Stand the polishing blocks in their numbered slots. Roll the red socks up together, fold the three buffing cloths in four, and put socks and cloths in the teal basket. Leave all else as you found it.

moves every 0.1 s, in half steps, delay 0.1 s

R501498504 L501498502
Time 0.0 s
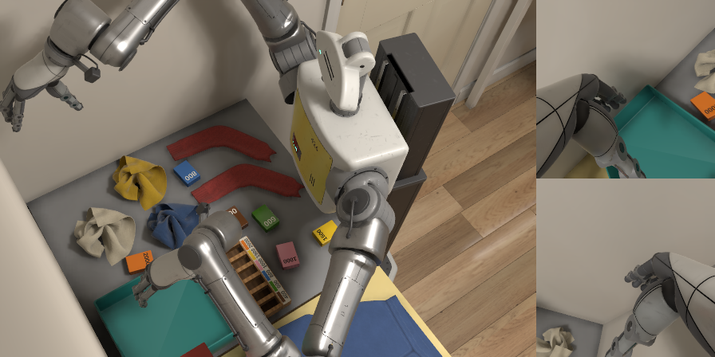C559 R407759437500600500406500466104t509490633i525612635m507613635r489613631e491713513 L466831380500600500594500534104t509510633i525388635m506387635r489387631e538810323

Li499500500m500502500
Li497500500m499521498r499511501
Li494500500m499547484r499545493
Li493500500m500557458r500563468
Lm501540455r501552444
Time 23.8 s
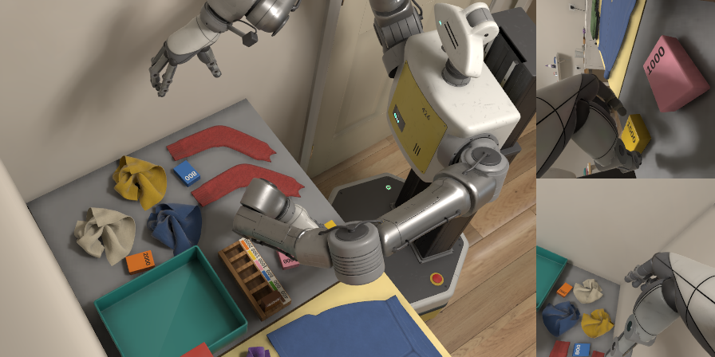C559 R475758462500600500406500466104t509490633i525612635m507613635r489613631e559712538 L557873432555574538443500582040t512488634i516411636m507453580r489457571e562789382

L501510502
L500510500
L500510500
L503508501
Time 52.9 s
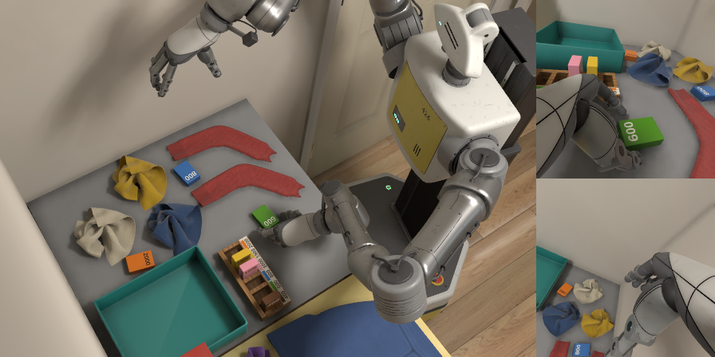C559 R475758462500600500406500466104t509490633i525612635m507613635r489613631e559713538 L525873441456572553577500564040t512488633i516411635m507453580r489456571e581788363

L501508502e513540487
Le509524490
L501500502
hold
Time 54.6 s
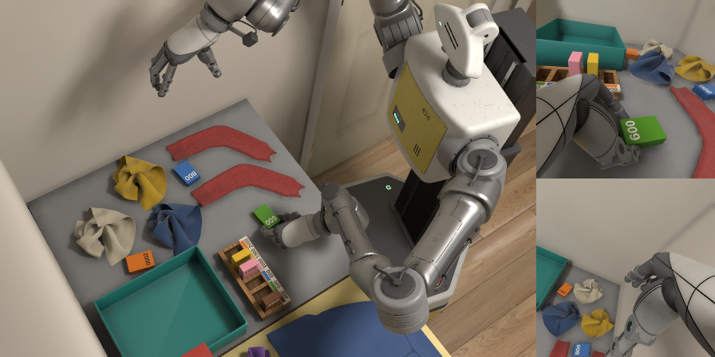C559 R475758462500600500406500466104t509490633i525612635m507613635r489613631e559713538 L525875441456572553577500564024t514480634i517426635m507453576r489456568e584795360

Lt501484498i501515497m500500497r500500497
Lt501485498m500500497r500499497
Lt501485498m500500497r500499497
L501490502t500485497m500500497r500499497
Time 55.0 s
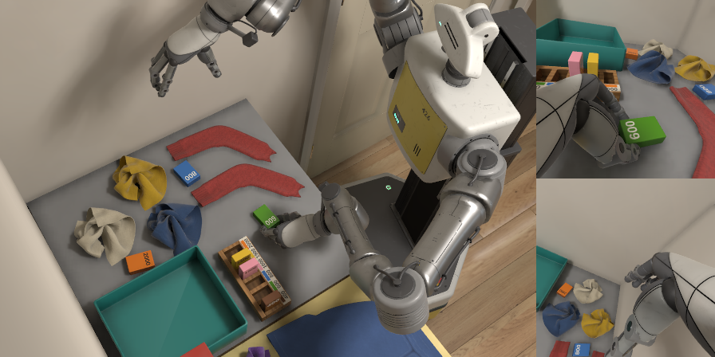C559 R475758462500600500406500466104t509490633i525612635m507613635r489613631e559713538 L525875441456572553577500564022t514478634i516427635m507453572r489455564e584795360

L501472502495500497500t500485497m500500497e496462506
L501446502489502493500t500485497m500499498r500499498
L499422503484502489500t500486497m500499498
L497414499480502484500t500486497m500498499r500499499
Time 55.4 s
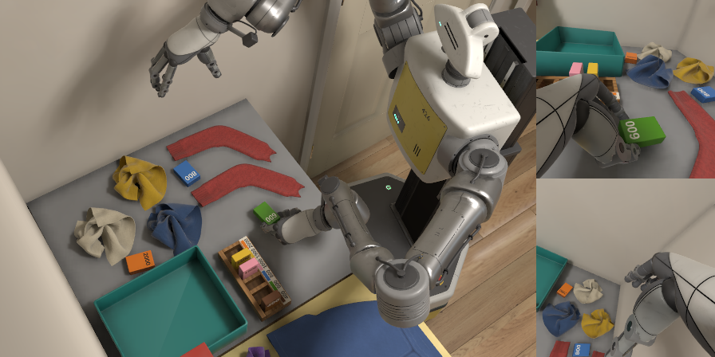C559 R475759461500600500406500466104t509490633i525612635m507613635r489613631e559713538 L525870441457575551577500564022t514478634i516427635m507453569r489455561e583788361

L496428489475502481500t500486497
L493448479474502479500t500486497
L493462473472502480500t500485497e506426530
L492470471471502478500t500485497
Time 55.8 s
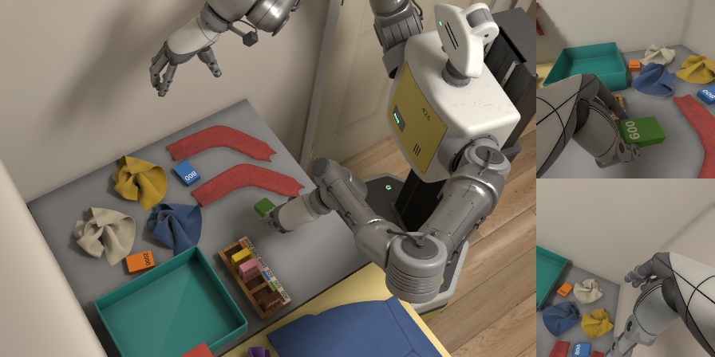C559 R475758462500600500406500466104t509490633i525612635m507613635r489613631e559713537 L524855437469588536578501563023t514478634i516427635m507451568r489454560e585769366

L492472471471502478500t500486497
L492474469471502478500t500486497
L493474466471502478500t500486497
L494474468471502478500t500486497
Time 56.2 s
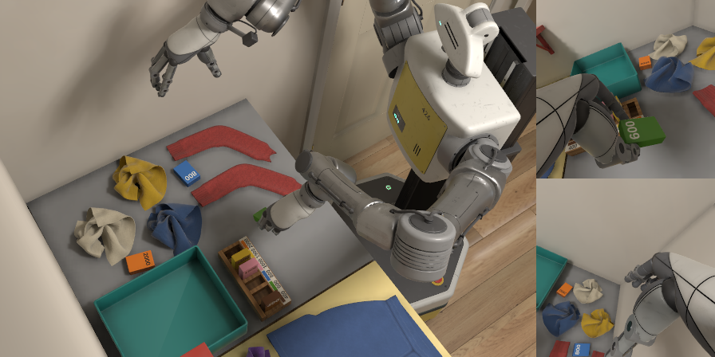C559 R475758462500600500406500466104t509490633i525612635m507613635r489613631e559713538 L523850430484597518579502561023t514478634i516427635m507451568r489454560e586757371

L492474469470502480500t500486497
L492476469470502480500t500486497
L494478468471502478500t500486497
L494478468471502478500t499486497
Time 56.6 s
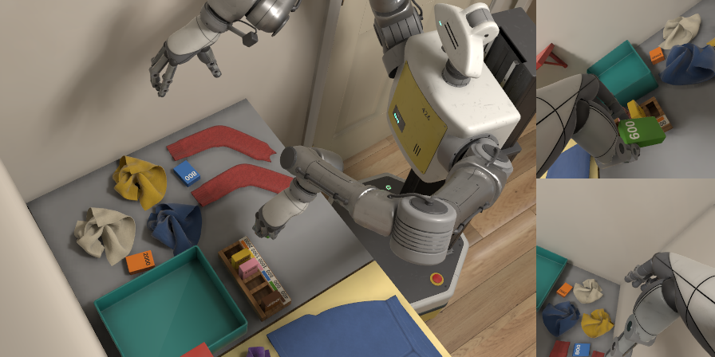C559 R475758462500600500406500466104t509490633i525612635m507613635r489613631e559713538 L521846423496600500580503560023t514478634i516427635m507451568r489454560e585751376

L492484465472502480500t499486497
L492488463472502480500t499486497e479488532
L493496460471502478500t499486497
L490498459470502480500t499485497
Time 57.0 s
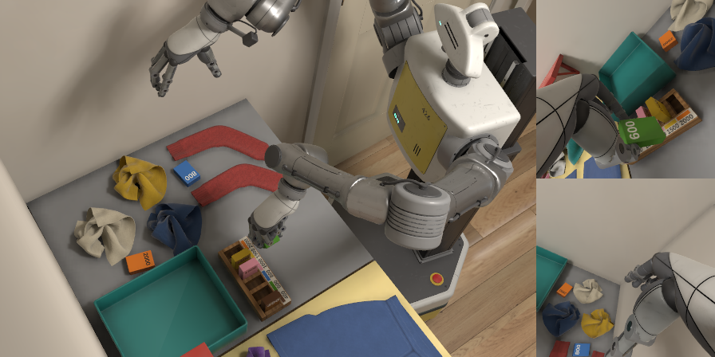C559 R475758462500600500406500466104t509490633i525612635m507613635r489613631e559713538 L520843413513597478581502558023t514478634i516427635m507451568r489454560e582748382

L490500457470502480500t499485497i503514496
L491502454470502480500t499486497
L492502456471502478500t499486497
L492504458472502480500t499485497
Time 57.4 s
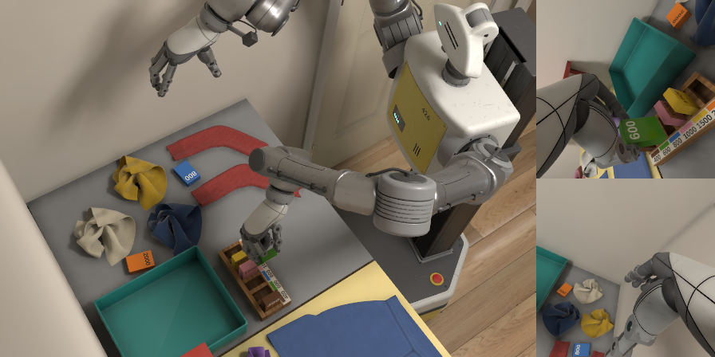C559 R475758462500600500406500466104t509490633i525612635m507613635r489613631e559713538 L518843403527587459582502557023t514479634i517427635m507451568r489454560e577748387

L493506460470502480500t499485497
L495520466473502482500t499485497
L495544474480502486500t499485497
L497562484487502492500t499485497
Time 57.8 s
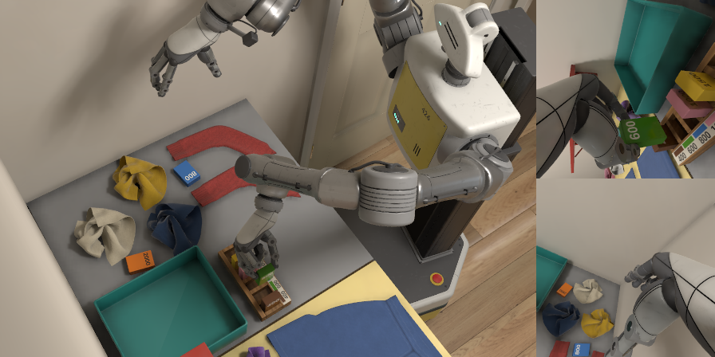C559 R475758462500600500406500466104t509490633i525612635m507613635r489613631e559713538 L517846395537574443583500555023t514479634i517427635m507451568r489454560e571750393

L499558492492500496500t499485497
L502540499496500499500t499485497
L503518501t499485497
Lt499485497
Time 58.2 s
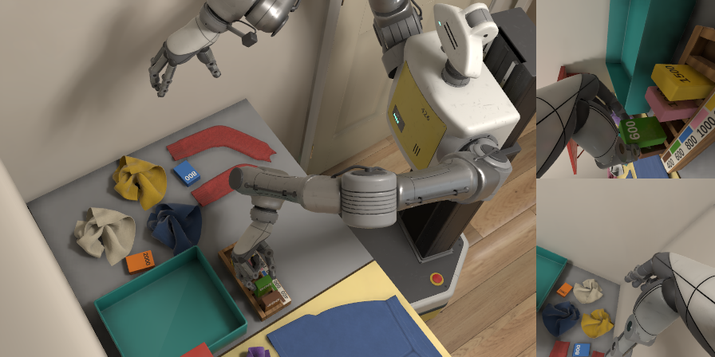C559 R475759462500600500406500466104t509490633i525612635m507613635r489613631e559713538 L516856393540569440583500555023t514479634i517427635m507451568r489454560e564758396

Lt499485497
Lt500485497
L501500502t500485498
L503502501t500485498
L503506501t500485497
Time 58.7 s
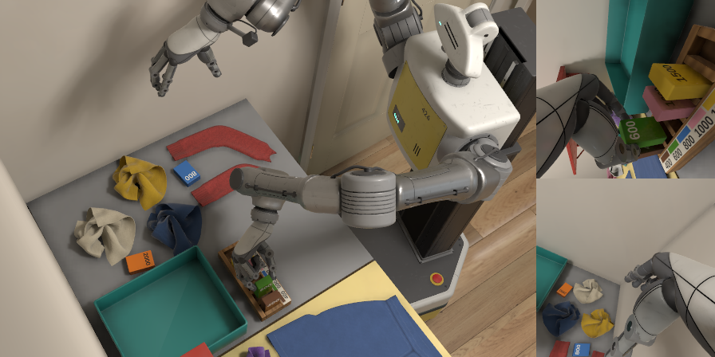C559 R475758462500600500406500466104t509490633i525612635m507613635r489613631e559713538 L517856393539569440584501555023t514479634i517427635m507451568r489454560e564759396

L503508501t500485497
L503510501t500485497
L503510501t500485497
L503512501t500485497i501513497
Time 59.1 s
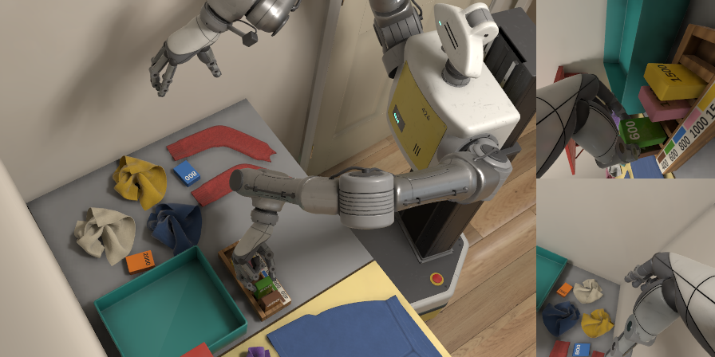C559 R475758462500600500406500466104t509490633i525612635m507613635r489613631e559713538 L517858393539569440583501555023t514479634i517428635m507451568r489454560e563760396

L502498499t500485497
Lt500485497
Lt500485497
Lt500485497
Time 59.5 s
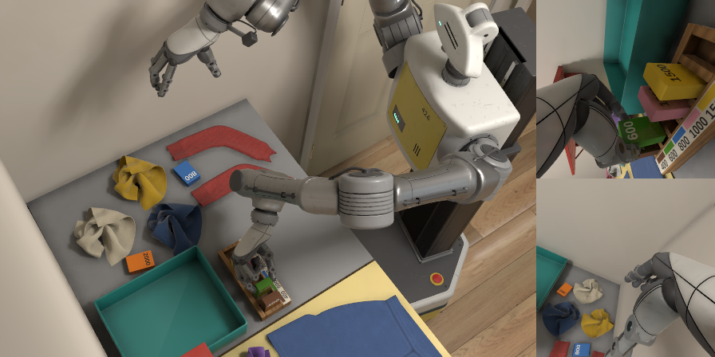C559 R475759462500600500406500466104t509490633i525612635m507613635r489613631e559713538 L517858393539569440583501555023t514478634i516427635m507451568r489454560e563760396

Lt500486497i502514496
Lt500486497
L501496502500498500500t500486497
L503496503500494500500t500485497
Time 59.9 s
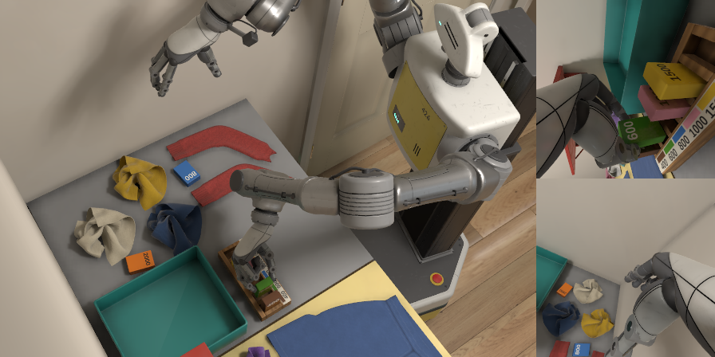C559 R475758462500600500406500466104t509490633i525612635m507613635r489613631e559713538 L517858393539569440584501555023t514479634i517427635m507451568r489454560e563760396

L505498503500492500500t500485497
L505504503t500485497
L503506501500498500500t500485497
L503508501t500485497
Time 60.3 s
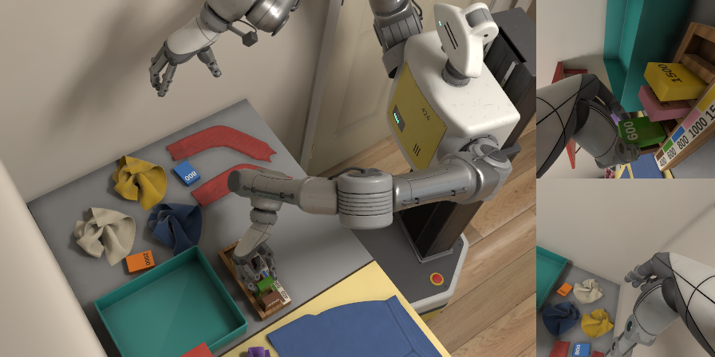C559 R475758462500600500406500466104t509490633i525612635m507613635r489613631e559713538 L517858393542569441581501558023t514479634i517427635m507451568r489454560e563761396

L503498501t500485497
L502496499t500486498
Lt500485498
Lt500485498
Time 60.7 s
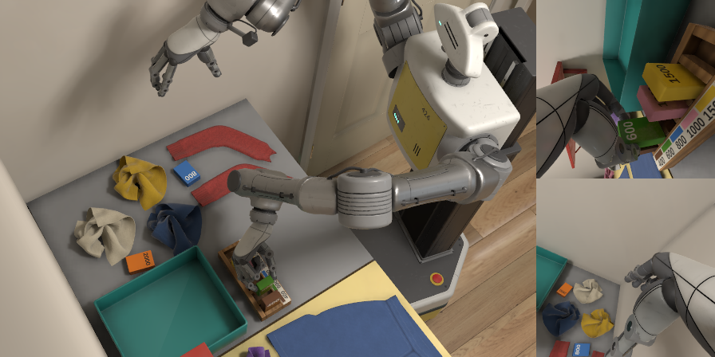C559 R475758462500600500406500466104t509490633i525612635m507613635r489613631e559713538 L517859393542569441581501558023t514478634i517427635m507451568r489454560e563761397

Lt500485497
Lt500485497
Lt500485497
L502496499t500485497
L502494499t500485497
L502494499t500485497
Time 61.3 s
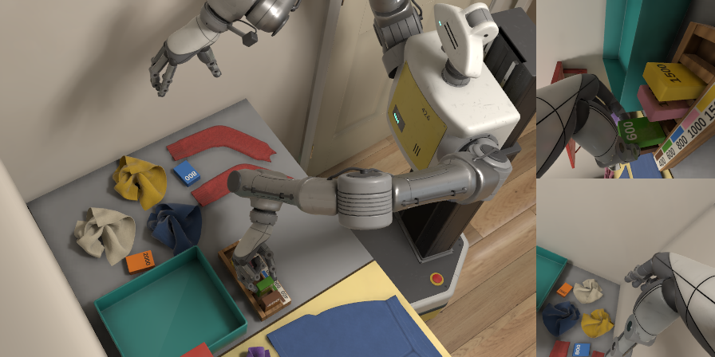C559 R475758462500600500406500466104t509490633i525612635m507613635r489613631e559713538 L517858393542569441581501558023t514479634i517427635m507451568r489454560e563761396

L501496497t500485497
Lt500485497
Lt500485497
Lt500485497
Lt500485497
Lt500485497
L501500502t500485497
L500504500t500485497
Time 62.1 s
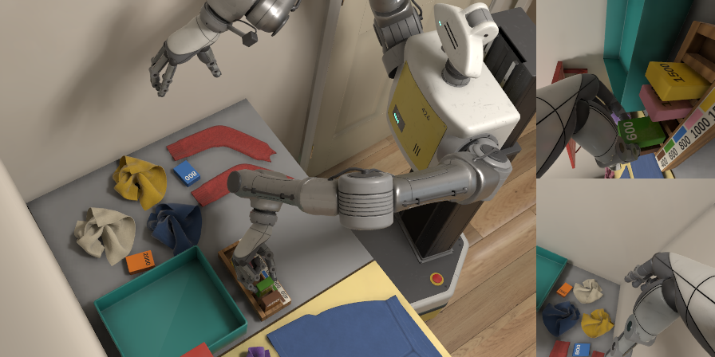C559 R475758462500600500406500466104t509490633i525612635m507613635r489613631e559713538 L517858393542569441581501558023t514479634i517427635m507451568r489454560e563760396

L502506499t500485497
L502508499t500485497
L503508501t500485497
L503512501t500485497
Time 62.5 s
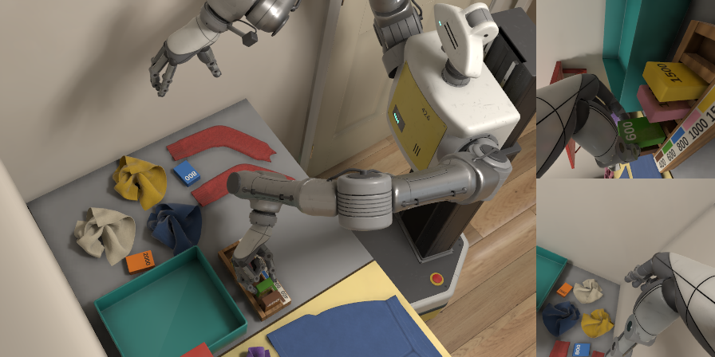C559 R475758462500600500406500466104t509490633i525612635m507613635r489613631e559712538 L517859392542569441581501558023t514478634i516427635m507451568r489454560e563761396

L502496499t500485497
L502490499t500485497
Lt500485497
Lt500485497
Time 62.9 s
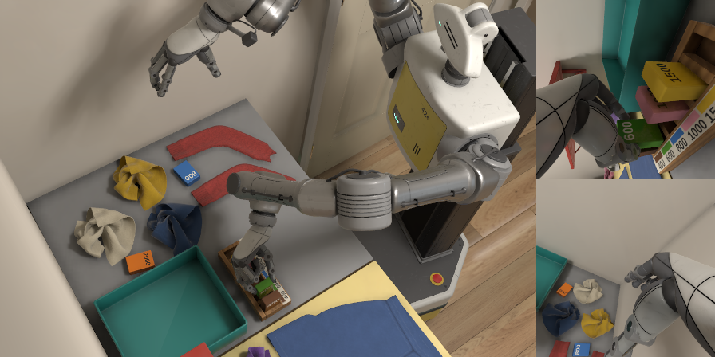C559 R475759462500600500406500466104t509490633i525612635m507613635r489613631e559713538 L517859392542569441581501558023t514478634i517427635m507451568r489454560e563761396

Lt500485497
L501498502t500485497
L501496502t500485497
L501494502t500485497
L500492500t500485497
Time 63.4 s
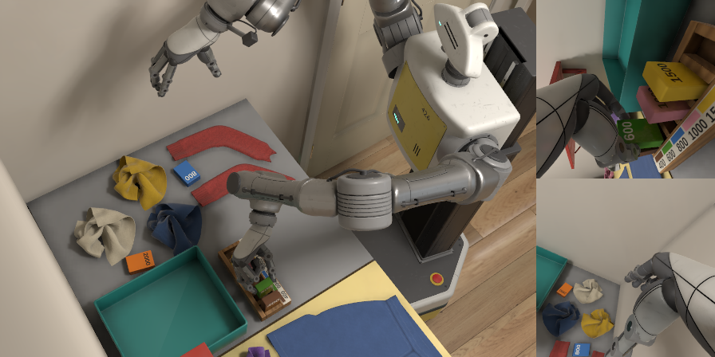C559 R475758462500600500406500466104t509490633i525612635m507613635r489613631e559713538 L517859392542569441581501558023t514478634i517427635m507451568r489454560e563761396

L497494499t500485497
L497496499t500485497
Lt500485497
Lt500485497
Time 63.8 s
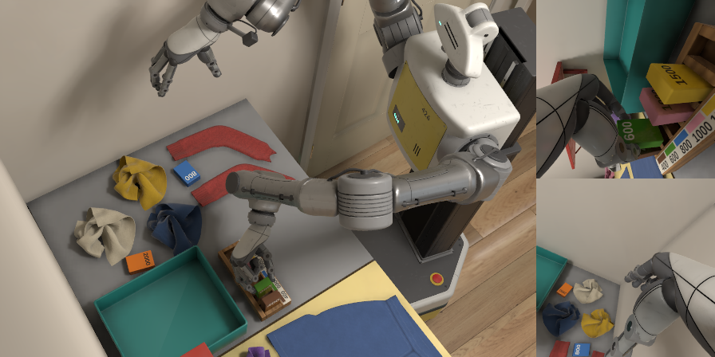C559 R475758462500600500406500466104t509490633i525612635m507613635r489613631e559713538 L516858392542569441581501558023t514478634i517427635m507451568r489454560e563761396

Lt500485497
Lt500485497
L503498501499500503500t500485497
L503498503494500506500t500485497
L504498505491500510500t500485497
L504498505491500510500t500485497
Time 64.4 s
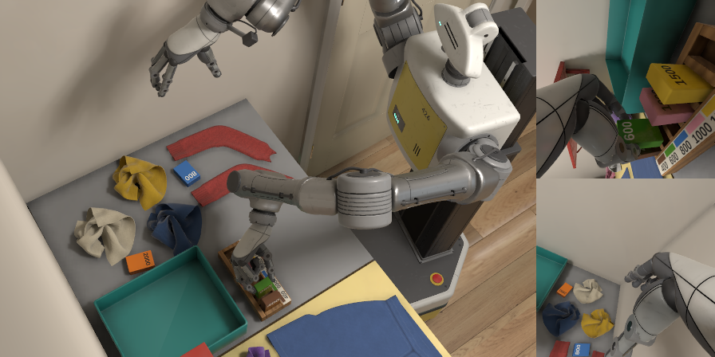C559 R475758462500600500406500466104t509490633i525612635m507613635r489613631e559713538 L516858392540569440581503558023t514478634i517427635m507451568r489454560e562761397

L503498503492500509500t500485497
L503504503t500485497
L503506501t500485497
L502508499t500485497
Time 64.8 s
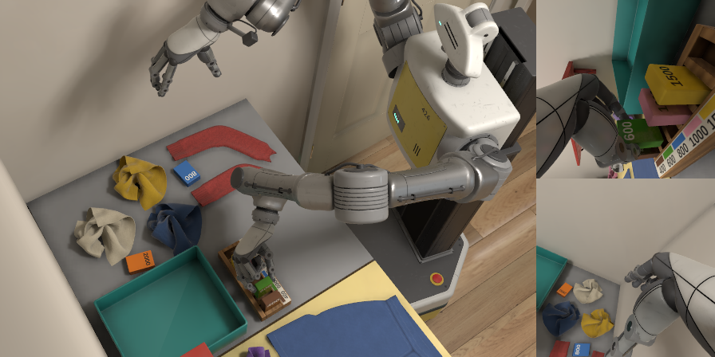C559 R475758462500600500406500466104t509490633i525612635m507613635r489613631e559713538 L517859393536568437581511558023t514478634i517427635m507451568r489454560e561761399

L502508499t500485497
L503508501t500485497
L503498501t499485497i502513497
Lt499485497
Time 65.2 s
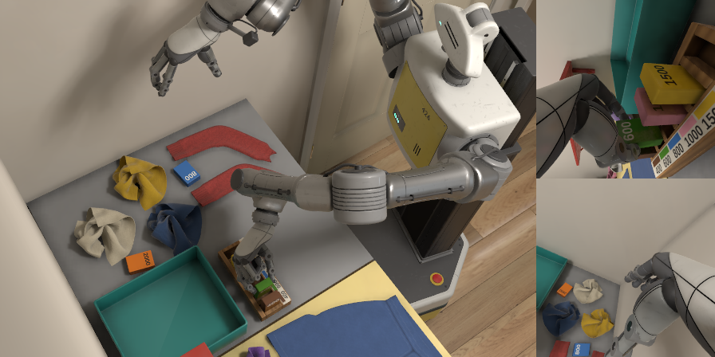C559 R475758462500600500406500466104t509490633i525612635m507613635r489613631e559712538 L517860393536568437581511558023t514478634i516427635m507451568r489454560e560762399

Lt499485497
Lt499485497
Lt499485497
Lt499485497
L500496500t499485497
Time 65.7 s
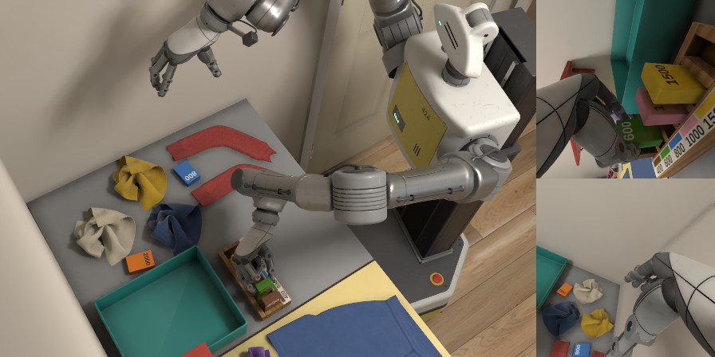C559 R475758462500600500406500466104t509490633i525612635m507613635r489613631e559713538 L517860393537568437581511558023t514478634i517427635m507451568r489454560e561762399

L500494500498500501500t499485497
L503492501496500501500t499485497
L504494505491498503500t499485497
L505496509485498507500t499485497
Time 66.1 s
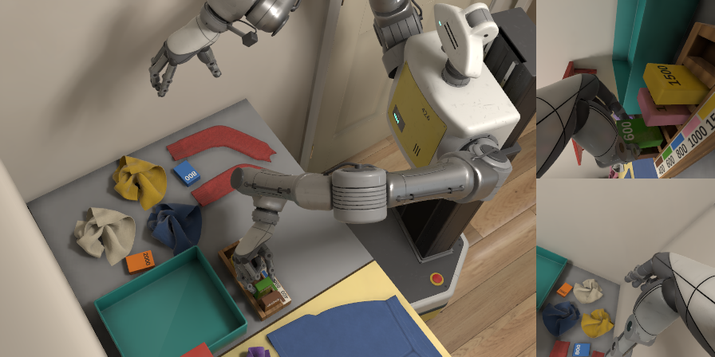C559 R475758462500600500406500466104t509490633i525612635m507613635r489613631e559713538 L517859393536567436581512558023t514478634i517427635m507451568r489454560e560762400

L505498509484500508500t499485497
L507498508484500508500t499485497
L504500507487500504500t499485497
L504504505492500503500t499485497
